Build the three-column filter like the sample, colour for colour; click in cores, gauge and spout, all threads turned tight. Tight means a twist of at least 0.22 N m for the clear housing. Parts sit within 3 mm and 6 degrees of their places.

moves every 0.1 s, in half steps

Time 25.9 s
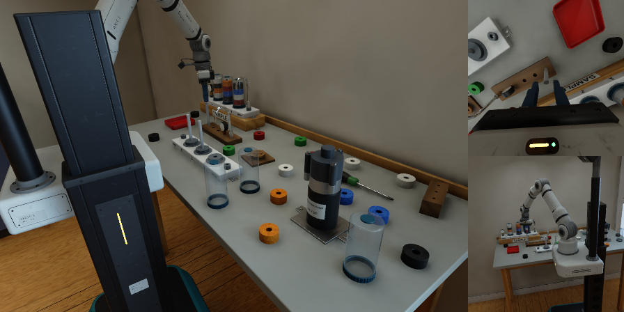C526 R463583562500600500484500599030e429465498

R500548500
R500550500
R500546500
R500538500
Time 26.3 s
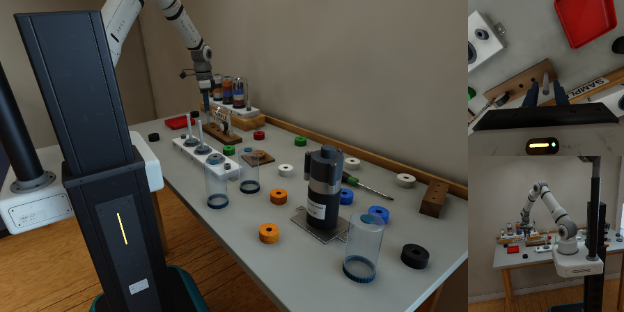C526 R463593562500600500484500599030e431470502

R500522500
R500506500
hold
R500498500500500500477
R500500500
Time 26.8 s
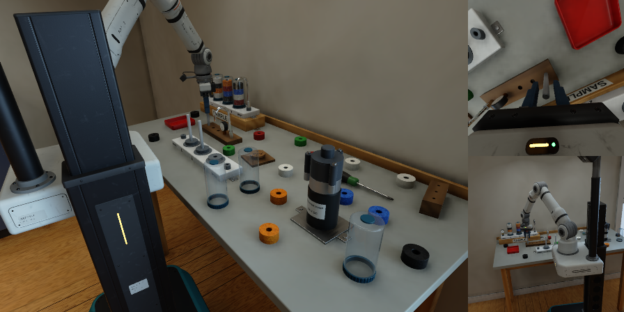C526 R463595562500600500484500599030e432471503

hold
hold
hold
hold
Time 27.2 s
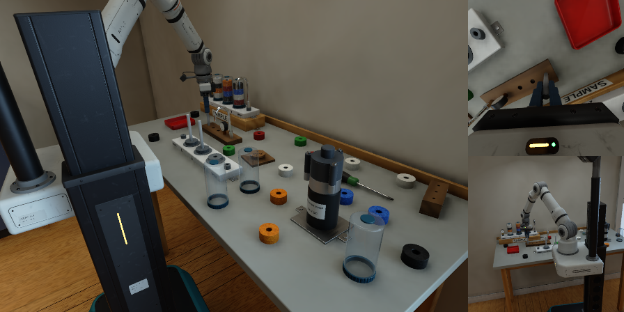C526 R463595562500600500484500599011e432471503

hold
R500500500500500500496
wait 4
R499478498
R500454496
R504432480
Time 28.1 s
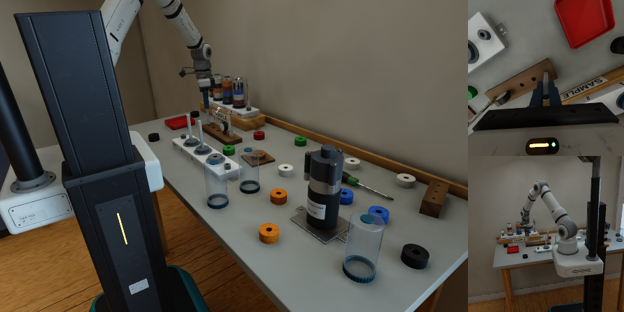C526 R463589561500600500484500599011e431469501

R508424459
R510426436
R512432420
R514438415
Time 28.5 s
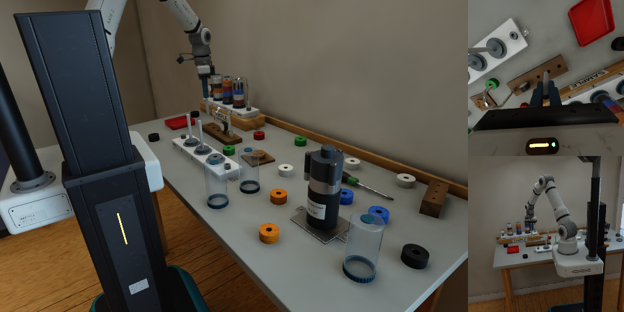C526 R466573547500600501484499599011e427458488

R513438413
R513438413
R513438413
R515438412
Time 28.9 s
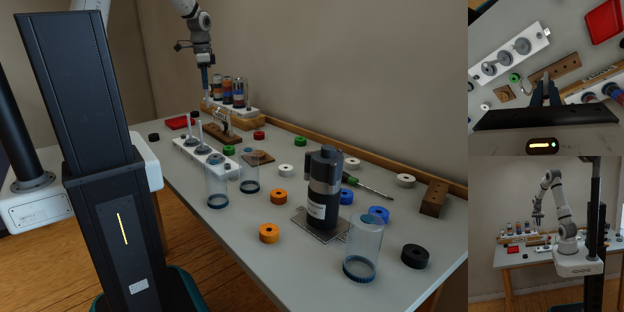C526 R468560528500600501484499599011e422448471

R515440412
R515454407
R515474403
R516506405
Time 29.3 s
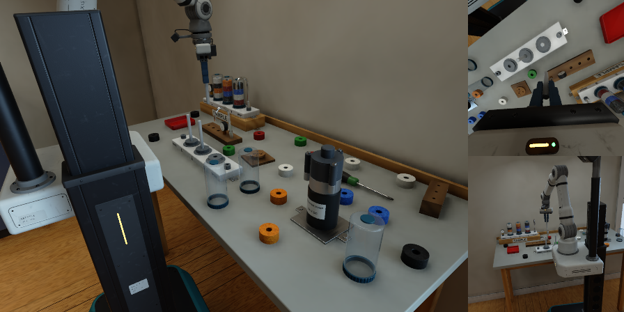C526 R472552508500600501484499599011e415443457

R515536407
R515558412
R514566416
R515568418
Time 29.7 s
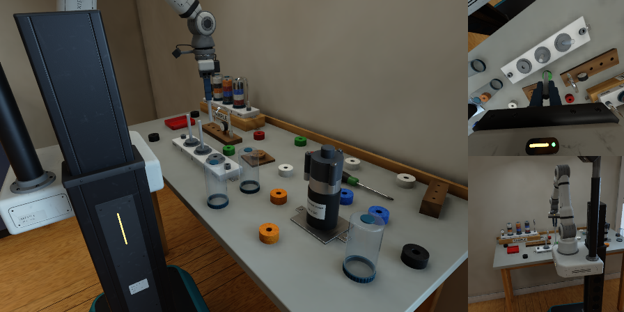C526 R475565490500600500484500599011e417442453

R515566418
R515568418
R515566423
R508556441
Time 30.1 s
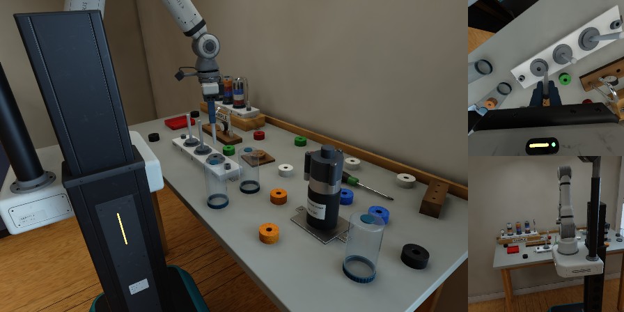C526 R478579473500600500484500599011e427445452

R500542462
R498524481
R500512491
R500504496
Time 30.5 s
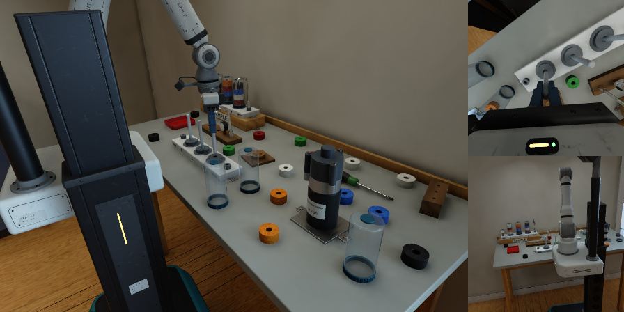C526 R478584469500600500484500599011e432446452

hold
hold
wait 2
R500508500
R497516499
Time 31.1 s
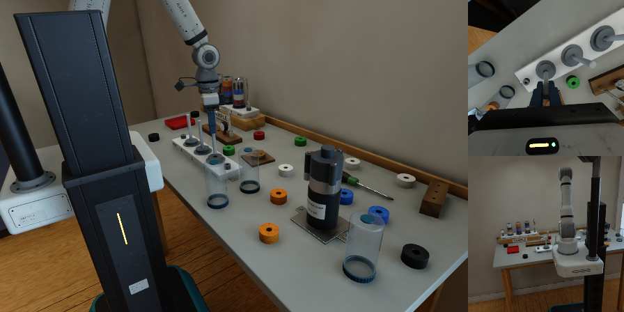C526 R478584469500600500484500599011e432447452

R497520499
R500520500
R500522500
R500526500
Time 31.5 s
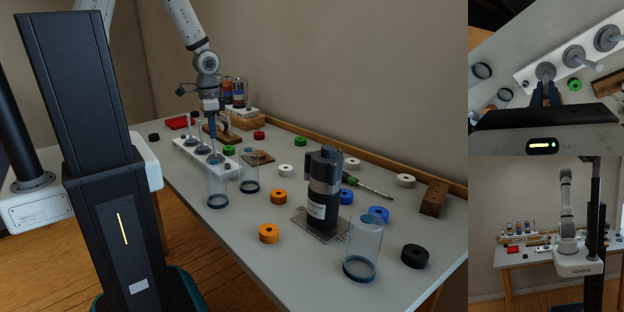C526 R477589469500600500484500599011e436448453

R500526500
R498528501
R498530501
hold
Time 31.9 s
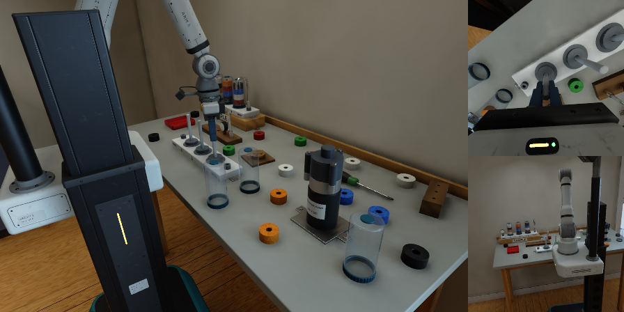C526 R478591469501600500484500599012e438449454

hold
hold
R498510501
R498498501
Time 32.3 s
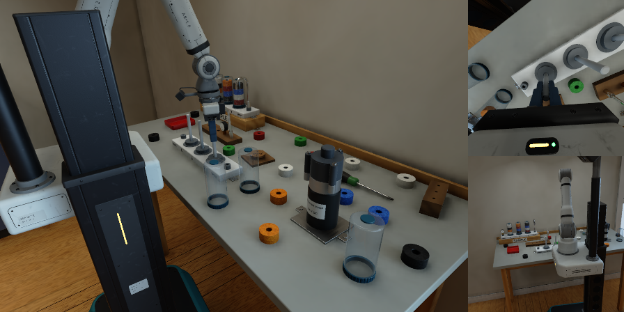C526 R478591469501600500484500599011e438449454

R498496501
hold
hold
R498496501501500502511
hold
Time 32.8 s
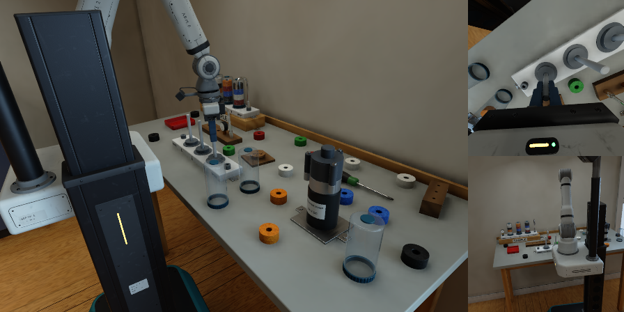C526 R478591469501600500484500599011e438449454

hold
hold
hold
hold
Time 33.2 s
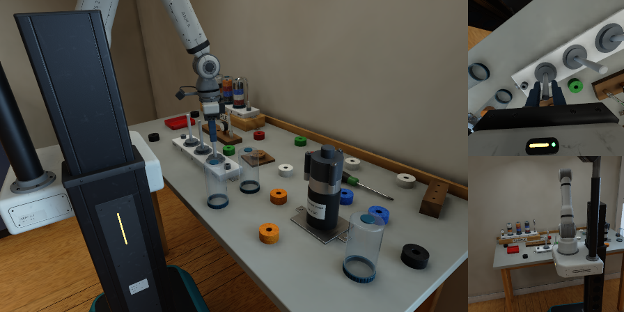C526 R477591469500600500484500599022e438449454

R500482500
R500450500
R505420497500500500540
R514404496500500500540
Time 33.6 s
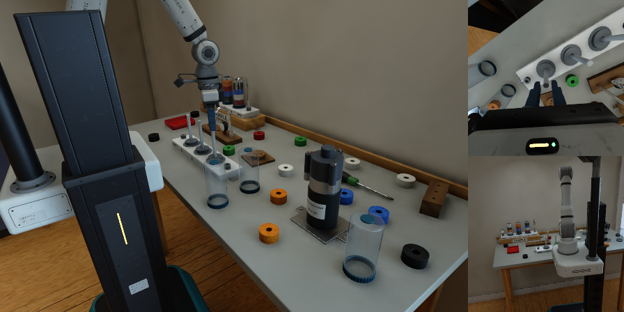C526 R478579468500600500484500599026e429445450

R539422489500502500540
R571460478498506501539
R598492468499508503500
R606510467501506502500
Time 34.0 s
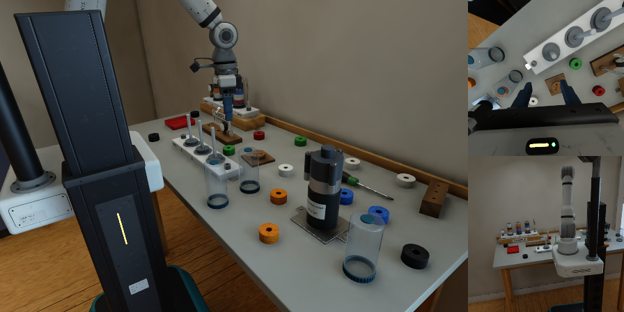C526 R494571463499600500488500599062e429445447

R603514466500506500500
R603516466499506498500
R600528468499506498500
R588548471499506498500
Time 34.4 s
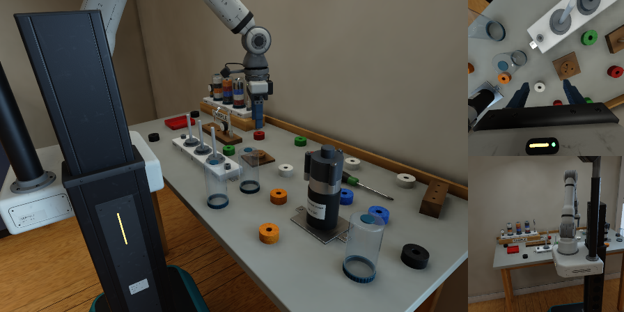C526 R515576456499600500493500600070e446452446

R575568477499506498500
R563582480
R556592483500504500500
R553594482
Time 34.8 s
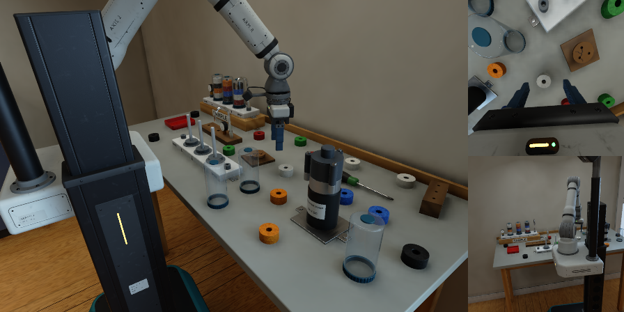C526 R529593452499600500496500600070e464465445

R544584486499502498500
R527566492499502498500
R512544497
R505524497
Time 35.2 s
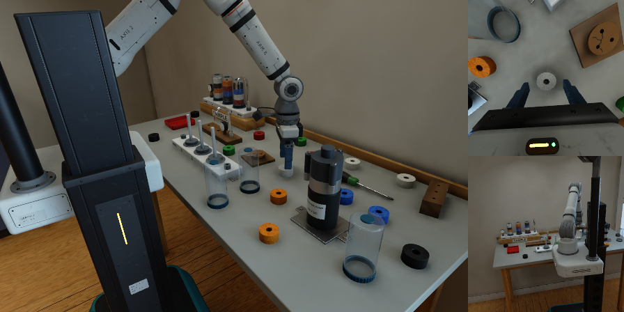C526 R534606450499600500497500600070e474476445

R504508498
R500502500
hold
hold
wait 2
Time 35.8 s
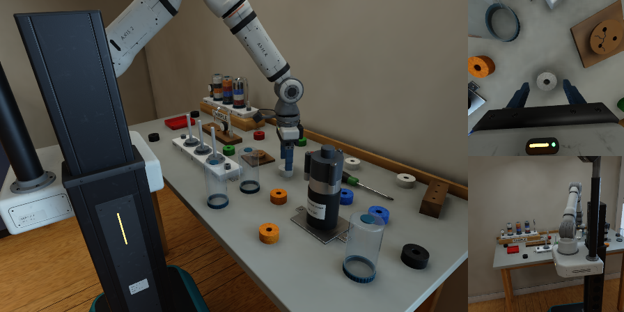C526 R534607450499600500497500600070e475477445

R499520503
R500536504502500499470
R499530503
hold
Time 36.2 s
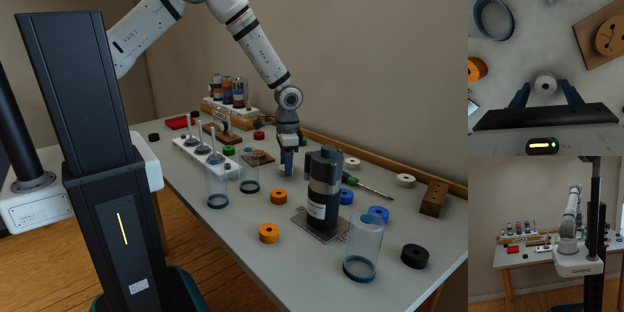C526 R534612450500600501497499600061e477480445

hold
hold
hold
hold
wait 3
